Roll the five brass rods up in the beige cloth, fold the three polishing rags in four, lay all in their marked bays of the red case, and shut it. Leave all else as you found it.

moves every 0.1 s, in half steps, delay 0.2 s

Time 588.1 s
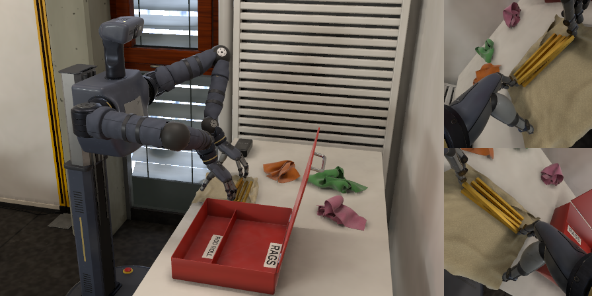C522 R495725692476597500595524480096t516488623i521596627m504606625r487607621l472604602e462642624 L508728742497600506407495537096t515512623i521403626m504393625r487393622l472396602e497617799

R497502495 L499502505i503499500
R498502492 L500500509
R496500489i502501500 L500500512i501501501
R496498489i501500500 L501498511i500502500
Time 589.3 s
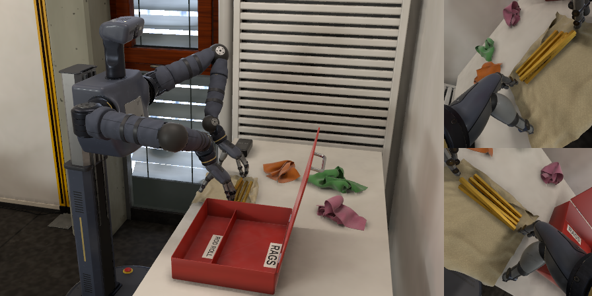C522 R493725689475597500595525482096t515488623i521602626m504606625r487607621l472604602e461641621 L509728746497600506408494538096t515512623i521396625m504393625r487393622l472396602e495616803

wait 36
R510498497 L506498499
R520498495 L514496497
R530498492 L523496492e505490481
R534498492 L526498490
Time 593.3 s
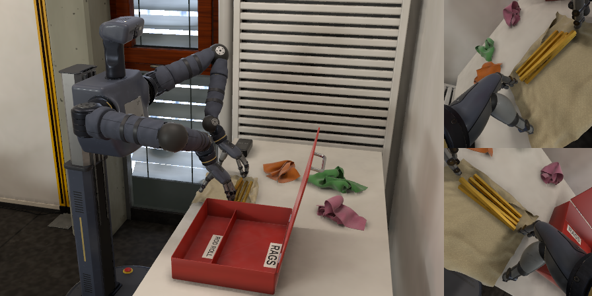C522 R494725689475597500595525482096t515488623i521602626m504606625r487607621l472604602e461641621 L509728746497600506408494538096t515512623i521394624m504393625r487393622l472396602e495616803

R534498495 L524500489
R529500498 L522500490
R525504499 L518504492
R519510501 L513510490
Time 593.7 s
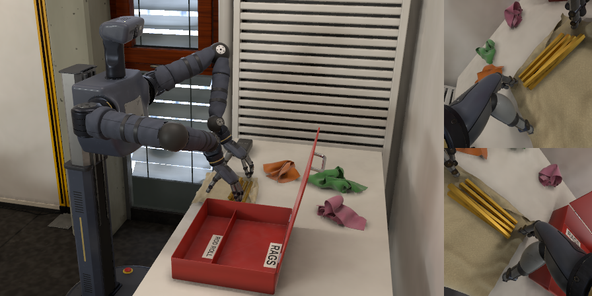C522 R501725687475597500595525482096t515488623i521602626m504606625r487607621l472604602e461641622 L514727743497600506408494538096t515512623i521394624m504393625r487393622l472396602e496614799

R511512503 L508512493
R504512502 L502512496
R500510500 L500510500
R500508500 L500508500
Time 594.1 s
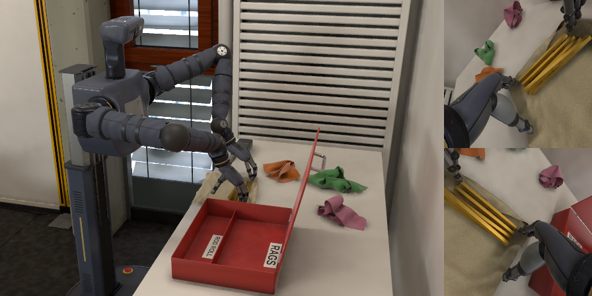C522 R505727687475597500595525482096t515488623i521602626m504606625r487607621l472604602e462642623 L517729742496600506408494538096t515512623i521394624m504393625r487393622l472396602e498616797

L500506500
hold
hold
hold
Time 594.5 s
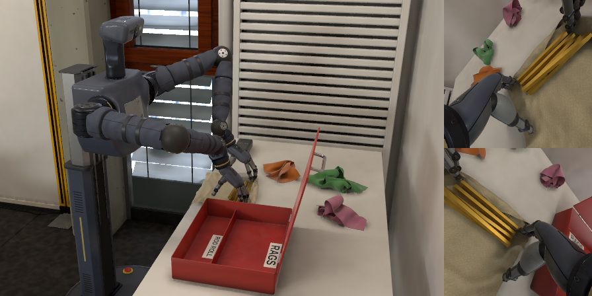C522 R506728687475597500595525482096t515488623i521602625m504606625r487607621l472604602e462643624 L518731742497600506408495538096t515512623i521394624m504393625r487393622l472396602e499617797

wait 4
R501500502 L499498498
R502500503 L498498497
R502500508 L497498495
R502500508 L496498493
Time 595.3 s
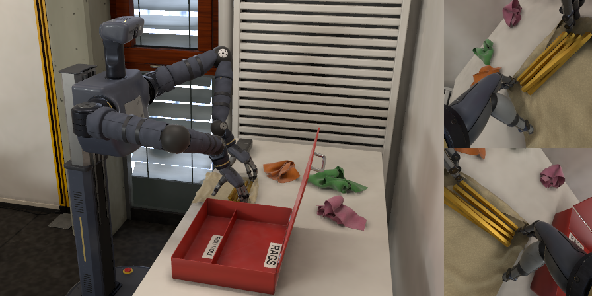C522 R506728688475597500595525482096t515488623i521602625m504606625r487607621l472604602e462643624 L517731741497600506408495538096t515512623i521394624m504393625r487393622l472396602e499617797

R502500508i500504499 L498500492
R502498508i501505498 L499498494
R501494506i502505498 L499494494
R501490506i503504499 L500490496
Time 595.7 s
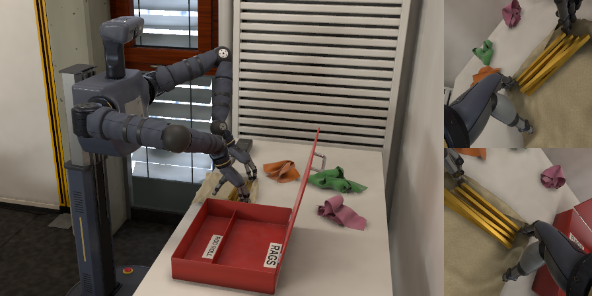C522 R506728689475597500595525482096t515488623i519603625m504606625r487607621l472604602e463644625 L517731740497600506408494538096t515512623i519395624m504393625r487393622l472396602e499617796

R500480504 L500480496i503498499e493488508
R499474505i504502500 L496474498i504497499e489490520
R491478508i504500500 L490480499e490496522
R482490508i505500500 L482490501i505495498
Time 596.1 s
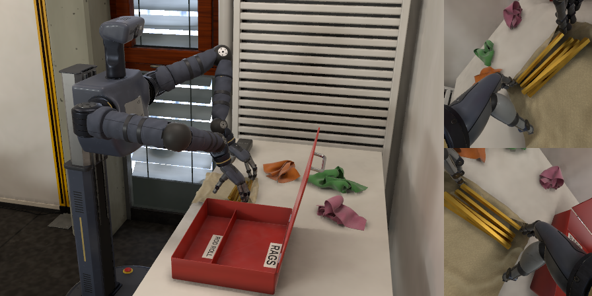C522 R507726689475597500595525481096t515488623i519608623m504606625r487607621l472604602e463643625 L517728740496600506407494537096t515512623i519397625m504393625r487393622l472396602e498616796

R480498509i505500500 L482496501i505494498
R482500508i506502499 L484500500i505493498
R488502507 L487504498i506493497
R494504506i506504499 L492506498i506493498
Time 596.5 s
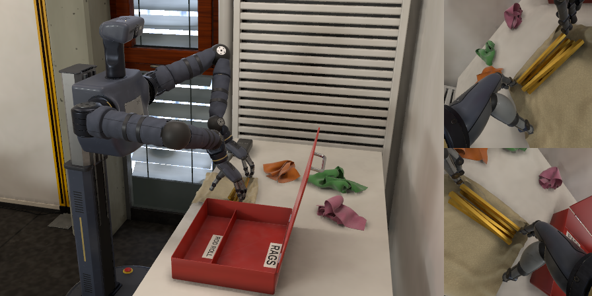C522 R503724690475597500595525481096t515488623i519604625m504606625r487607621l472604602e463641625 L514727741496600507407494537096t515512623i519397625m504393625r487393622l472396602e497616800

Ri506506498
R500500507 Li506496499
Ri506505498 L497498495
Li506499500
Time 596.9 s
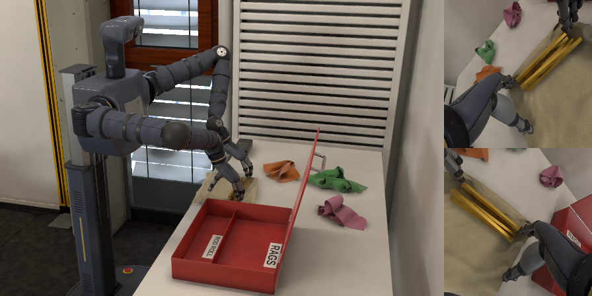C522 R502725690475597500595525481096t515488623i520605624m504606625r487607621l472604602e463641625 L513728742496600507407494537096t515512623i520392623m504393625r487393622l472396602e497617800

hold
Li506500500
hold
hold
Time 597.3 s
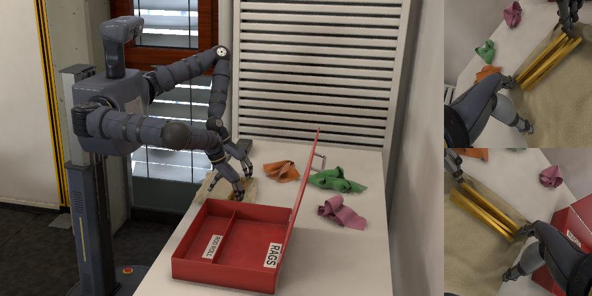C522 R502725690475597500595525480096t515488623i521605624m504606625r487607621l472604602e463641625 L513728742497600507407494537096t515512623i520393624m504393625r487393622l472396602e497617800

Li507499500
hold
hold
Ri507505498
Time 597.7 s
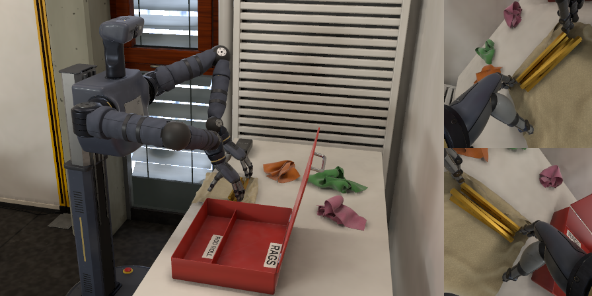C522 R502725690475597500595525480096t515488623i520605624m504606625r487607621l472604602e463641625 L513728742497600507407494537096t515512623i521394624m504393625r487393622l472396602e497617800

hold
hold
hold
hold
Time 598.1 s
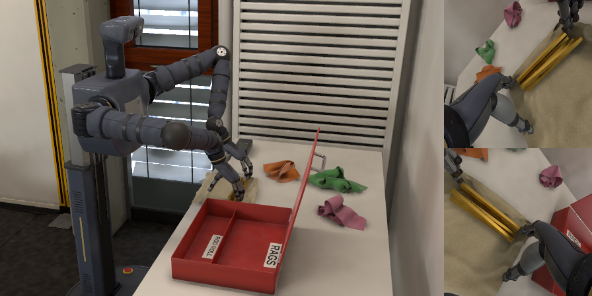C522 R502725690475597500595525480096t515488623i521606624m504606625r487607621l472604602e463641625 L513728742497600507407494537096t515512623i521394624m504393625r487393622l472396602e497617800

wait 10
Ri507504498
hold
hold
hold
hold
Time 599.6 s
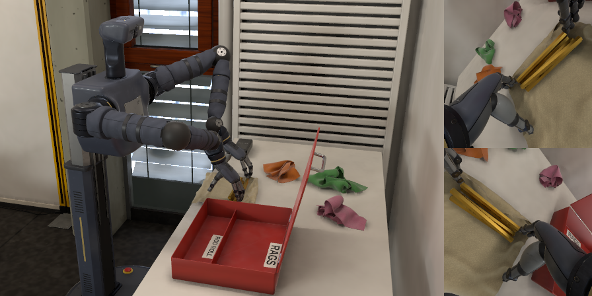C522 R502725690475597500595525480096t515488623i521605624m504606625r487607621l472604602e463641625 L513728742497600507407495537096t515512623i521394624m504393625r487393622l472396602e497617800

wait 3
Li506499499
Ri506506497
R500498507
R498498508 L494500494i506499499
R495498507i507506497 L493500495i505502501
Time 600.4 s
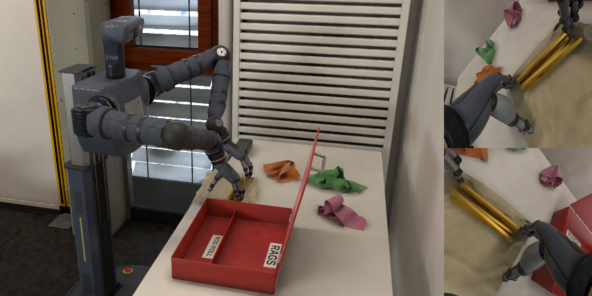C522 R502725690475597500595524480096t515488623i521606624m504606625r487607621l472604602e463641625 L513728742497600507407495537096t515512623i521395624m504393625r487393622l472396602e497617800

R493500508 L491498496
R493500508 L489498497i505504502
R493498508i506505497 L491500496i505505502
R493498508 L493500495
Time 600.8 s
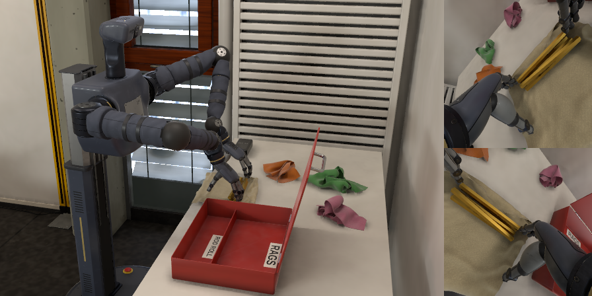C522 R501725690475597500595524480096t515488623i522608623m504606625r487607621l472604602e463641625 L512728742497600506407495537096t515512623i521397625m504393625r487393622l472396602e497618801

Li505504501
R500500507
Li505501500
hold
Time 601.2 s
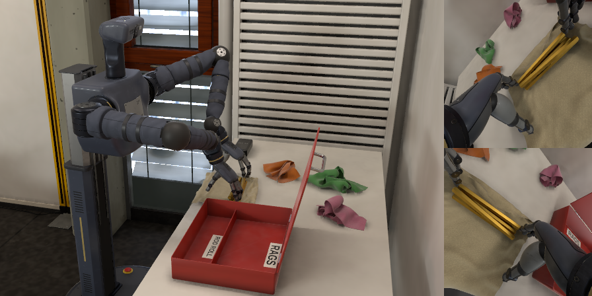C522 R500725690475597500595524480096t515488623i522608623m504606625r487607621l472604602e462641624 L511727742497600506407495537096t515512623i521403626m504393625r487393622l472396602e497618801

hold
Li504501500
Ri505504498 Li505500500
Ri505503498
Li504500500
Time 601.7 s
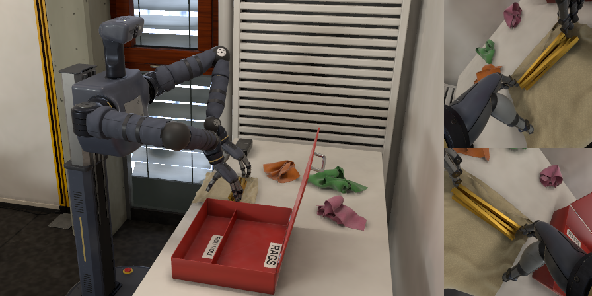C522 R500725690475597500595524480096t515488623i522608623m504606625r487607621l472604602e462641624 L511727742497600506407495537096t515512623i521403626m504393625r487393622l472396602e497618801

L498502497
R497500506 L500502496
R495500507 L501502495i504501501
R492500507 L504502495
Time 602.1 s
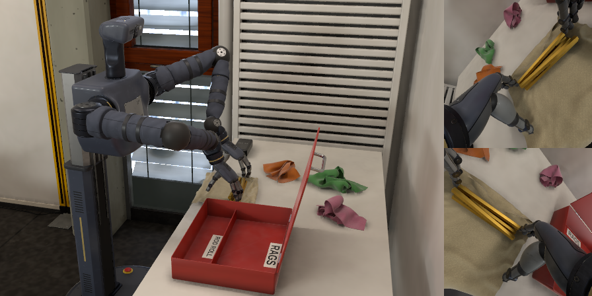C522 R500725690475597500595524480096t515488623i521608623m504606625r487607621l472604602e462641624 L511728742497600506407495537096t515512623i521404626m504393625r487393622l472396602e497618801

hold
R496500505 L502502499
R497500502 L501502502
R496500498 L502502503i503498499
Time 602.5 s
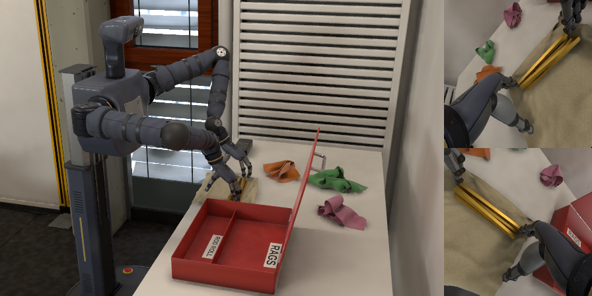C522 R499725691475597500595524480096t515488623i522607623m504606625r487607621l472604602e462641624 L512728742497600506407495537096t515512623i521406627m504393625r487393622l472396602e497618801

R497498495i504504498 L501500506i502497499
R498498492i502504498 L503498510i501496499
R499496489 L502498512i500496499
R499496489i499503498 L501496511i498494499
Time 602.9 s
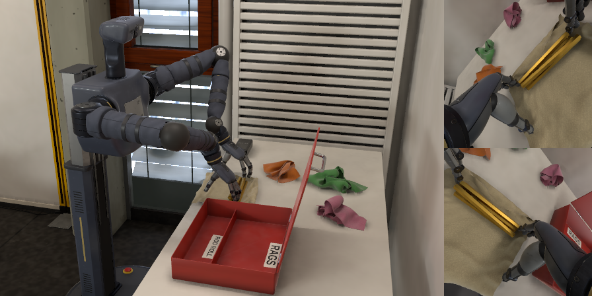C522 R498725690475597500595525482096t515488623i525607624m504606625r487607621l472604602e462641623 L512728743497600506408495538096t515512623i524405627m504393625r487393622l472396602e496618802

R498496492i497500500 L501496506i497493498
R498498497i496499500 Li498494498
Li499496499
Ri499500500
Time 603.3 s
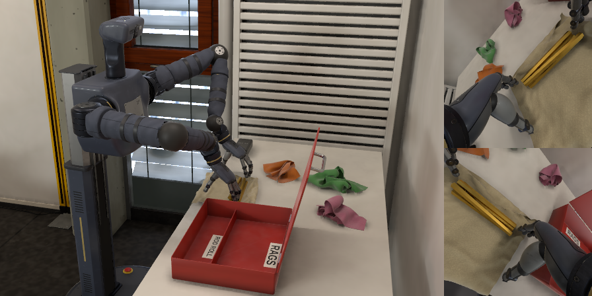C522 R498724688475597500595525482096t515488623i523606624m504606625r487607621l472604602e461641621 L513727745497600506408495538096t515512623i522397625m504393625r487393622l472396602e495617805

hold
hold
hold
hold
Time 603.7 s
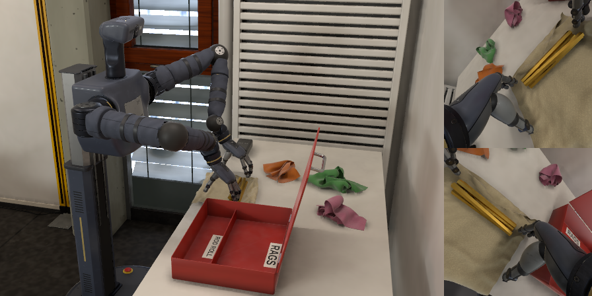C522 R498724688475597500595525482096t515488623i521605625m504606625r487607621l472604602e461641621 L513727745497600506408495538096t515512623i521394624m504393625r487393622l472396602e495617805

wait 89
R509496504500502496500 L504494507497504502500
R519492510500502488500 L505488513495510503500
R530490515502504483500 L507482517490516503500
R535490517501506478500 L510480517486520503500
R537496513499506478500 L510478513484522504500
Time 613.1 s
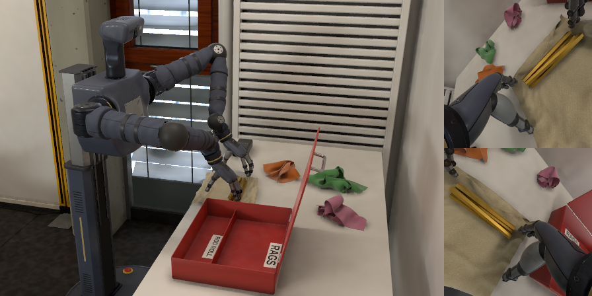C522 R500724689479598501596521481096t515488623i521605624m504606625r487607621l472604602e461640622 L514726746496600504409494542096t515512623i521394624m504393625r487393622l472396602e492616808

R537504509499506478500 L509478504485524506500
R536514507498508480500 L510480494487524505500
R535520505496508481500 L512482489488522507500
R531520505496508481500 L512484489486520508500
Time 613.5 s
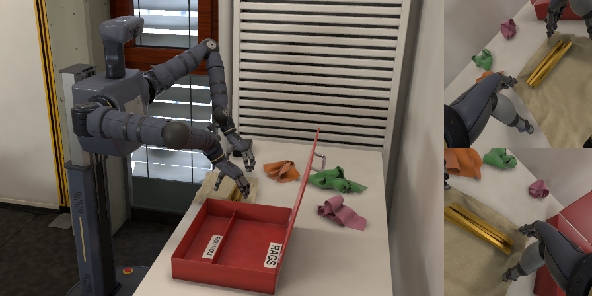C522 R509723692495600501597505477096t515488623i521605624m504606625r487607621l472604602e463642626 L515721748492599494418497557096t515512623i521394624m504393625r487393622l472396602e485613816

R524514502496506484500 L508486491487518505500
R518508499497504490500 L506490490491514505500
R514502497 L506492490496510505500
R513502495 L506494490498508504500
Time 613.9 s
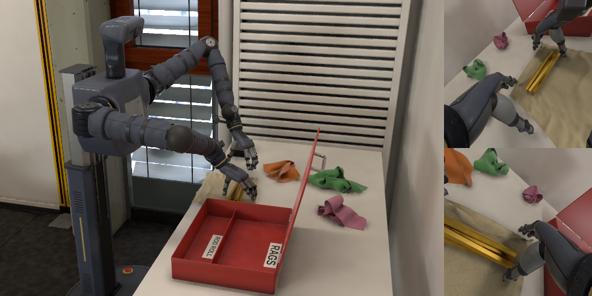C522 R516727692508600498595492472096t515488623i521605624m504606625r487607621l472604602e465646631 L518718746486598486428499569096t515512623i521394624m504393625r487393622l472396602e484611816

R511502496 L507496492496508505500
R508500498 L505496493495506503500
R506500499 L504498495497506502500
R504498500 L502498496498506504500
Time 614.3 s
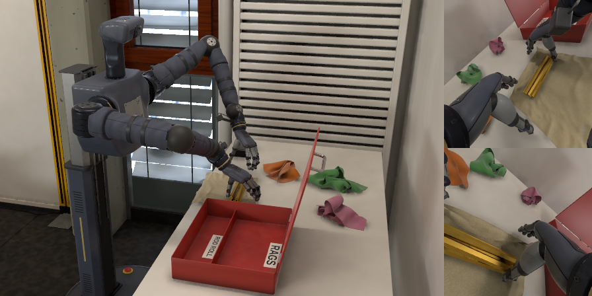C522 R519728692510599498595490471096t515488623i521605624m504606625r487607621l472604602e465647632 L519716743481597484433499575096t515512623i521394624m504393625r487393622l472396602e486609813

R502500499 L501498495
L502500496498502501500
L500500500
hold
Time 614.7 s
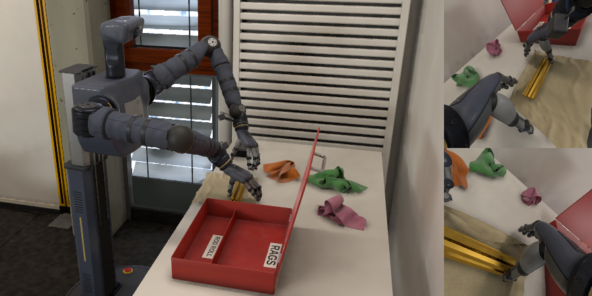C522 R521727692510599498595490471096t515488623i521605624m504606625r487607621l472604602e465647632 L519716742478596483436499577096t515512623i521394624m504393625r487393622l472396602e487609812

hold
hold
hold
hold
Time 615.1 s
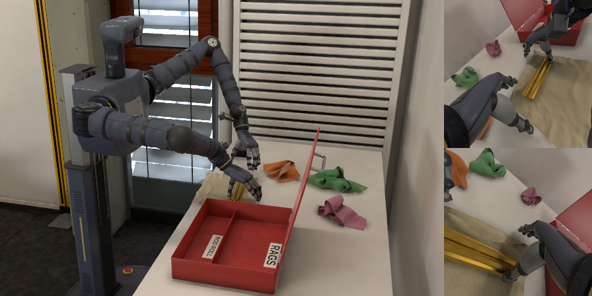C522 R521728692510599498595490471096t515488623i521605624m504606625r487607621l472604602e465647632 L519716742478596482437500577096t515512623i521394624m504393625r487393622l472396602e487610812

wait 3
R500498500t500502501i500499500m500499500r500499500l500499500
R497492499t500515502i500491501m500491500r500490500l500493504
R494484497t500517502i500488501m500488500r500488500l500492504
R496480493t500512501i500490500m500488500r500488500
R499482489501500502500t499495500i500490500m500488500r500488500l501492503
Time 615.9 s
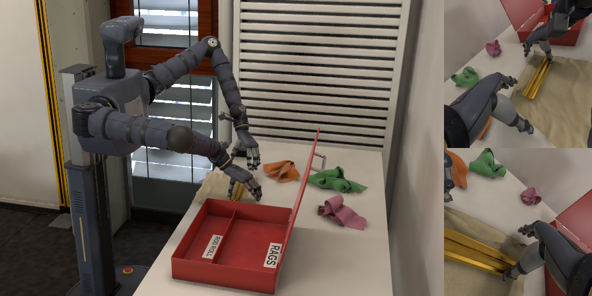C522 R520727692510599498595490471096t515491624i521602625m504604625r487604622l472602603e465646632 L519716742478596483437500577096t515512623i521394624m504393625r487393622l472396602e487610812

R508490482501502506500i500489500m500488500r500488500l501493503
R520494475501504506500i500489500m500488500r500488500l500488502
R529496474502504508500i500490500m500489500r500495500
R531498478502502508500t500511502i500499500m500499500r500497500l500494500
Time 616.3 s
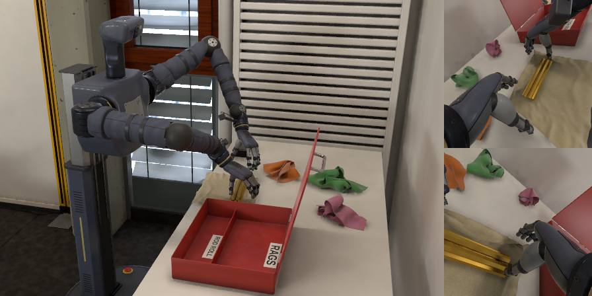C522 R520723689508600498595492470077t515495625i521587626m504588625r488587622l473592608e464644629 L519716742478596482437500577096t515512623i521394624m504393625r487393622l472396602e487610812

R525504483503502505500t500502500i500497500m500497500r500497500l500498500
R517512490t500509500m500498500r500496500l500497500
R510522494t500505499
R507528496t500507499
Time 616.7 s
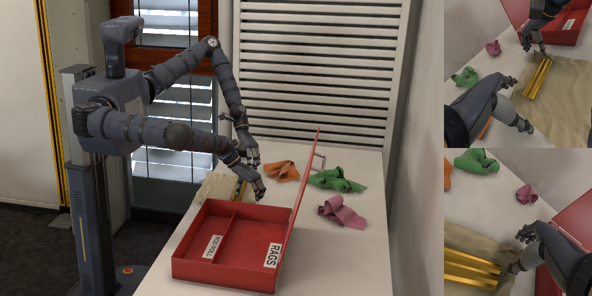C522 R526723684503600500595497468066t515499626i521580626m504581625r488581622l472583609e464643628 L519716742478596483437500577096t515512623i521394624m504393625r487393622l472396602e487610812

R503528498t500508499
R502524499t500509500i500499500
R500516500t500504500i500498500m500499500
R498510501t501519498i500489498m500495499
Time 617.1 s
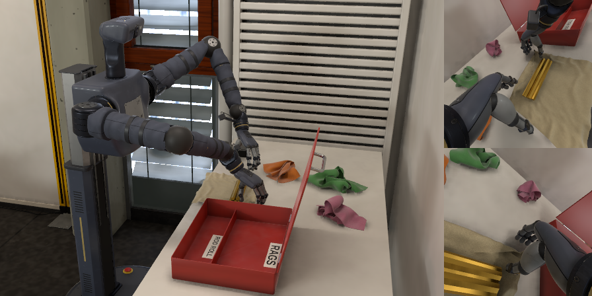C522 R528729683502600500595498468056t515506625i521578626m504577625r488578622l472580609e464647629 L519716742478596483437500577096t515512623i521394624m504393625r487393622l472396602e487610812

R500506500t500503500i500500499m499500500
R500502500t500506500i500499500m500499500
Rt500496501i500506501m500503501
Rt500498500m500502500
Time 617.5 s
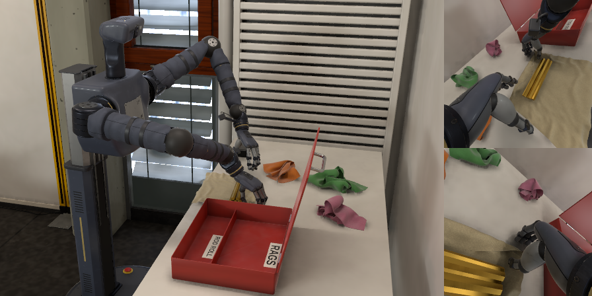C522 R528732683503600500595498468037t515520624i521571625m504574625r488578622l472580609e464649629 L519716742478596482437500577096t515512623i521394624m504393625r487393622l472396602e487610812

Rt500504500i500496500m500496500r500496500l500495500
Rt500506500m500494500r500495500l500494500
Rm500495500r500495500l500494500
Rt500505500i500495500m500495500r500495500l500494500
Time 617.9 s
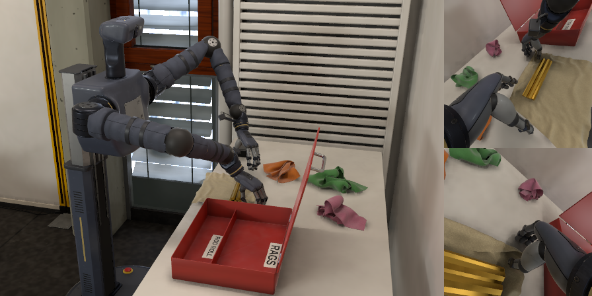C522 R528732683503600500595498468041t515519625i521574625m504575625r488576622l472578609e464649629 L519716742478596483437500577096t515512623i521394624m504393625r487393622l472396602e487610812

Rt500505500i500495500m500495500r500495500l500494500
Rt500505500i500495500m500495500r500495500l500495500
Rt500505500i500495500m500495500r500495500l500495500
Rt500505500i500495500m500495500r500495500l500495500
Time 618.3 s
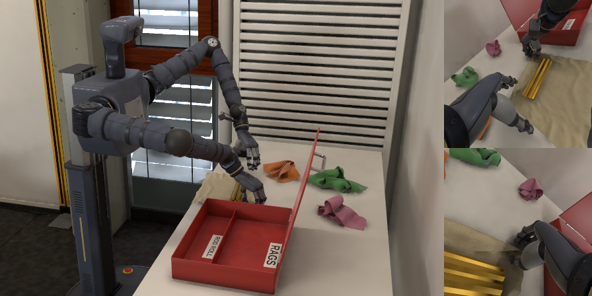C522 R528732683503600500595497468027t515526625i521568625m504568626r488570622l472570609e464649629 L519716742478596483437500577096t515512623i521394624m504393625r487393622l472396602e487610812

Rt500505500i500495500m500495500r500495500l500495500
Rt500505500i500495500m500494500r500495500l501495500
Rt500505500i500495500m500494500r500495500l501495500
R498500501t500505500i500495500m500494500r500495500l500495500
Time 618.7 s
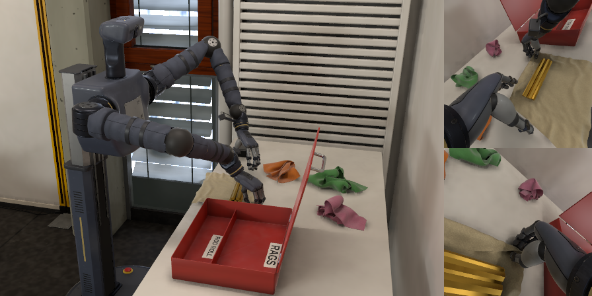C522 R528732683503600500595497468016t515531625i521562625m504562626r488564622l472564609e464649629 L519716742478596483437500577096t515512623i521394624m504393625r487393622l472396602e487610812

Rt500506500i500494500m500494500r500495500l500495500
Rt500506500i500494500m500494500r500495500l500495500
Rt500506500i500494500m500494500r500495500l500495500
Rt500507499i500494499m500494499r500495500l500495500
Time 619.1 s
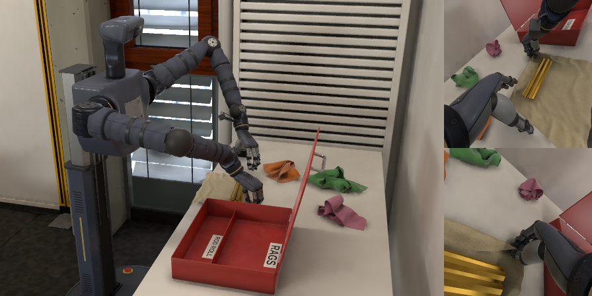C522 R528732683503600500595497468003t515537625i521556626m504555626r488558622l472558609e464649629 L519716742478596483437500577096t515512623i521394624m504393625r487393622l472396602e487610812

Rt500507499i500494498m500494499r500495500l500495500
Rt500507499i500494498r500495500l500495500
Rt500506498i499496499m500499499r500495500
Rt501511496i499494498m501497498
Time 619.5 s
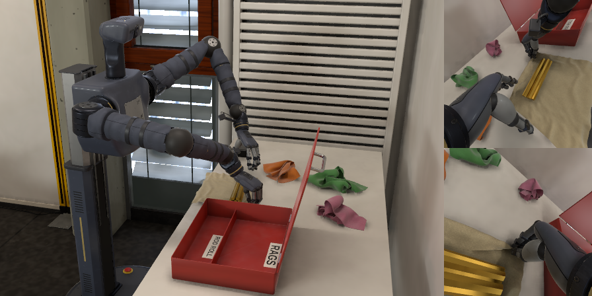C522 R528732684503600500595497468000t515540626i521552626m504550626r488551622l472552609e464649629 L519716742478596483437500577096t515512623i521394624m504393625r487393622l472396602e487610812

Rt501515494i499491497m501496498
hold
Rt501515495
hold
